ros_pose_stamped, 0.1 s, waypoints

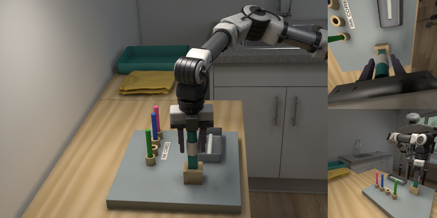R 631 453 140, 0 0 -100, -92 -39 0, 46. Base. Camera 282 1298 727, 40 -79 -45, -90 -42 -6
pose: {position: {x: 0.6309, y: 0.4534, z: 0.1400}, orientation: {x: -0.833, y: 0.554, z: -0.001, w: 0.000}}
gripper: {position: 0.0455}
base: {forward: 0.0000, left: 0.0000, turn_left: 0.000}

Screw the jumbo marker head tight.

pose: {position: {x: 0.6309, y: 0.4535, z: 0.1408}, orientation: {x: -0.831, y: 0.557, z: -0.001, w: 0.000}}
gripper: {position: 0.0631}
base: {forward: 0.0007, left: 0.0004, turn_left: 0.000}
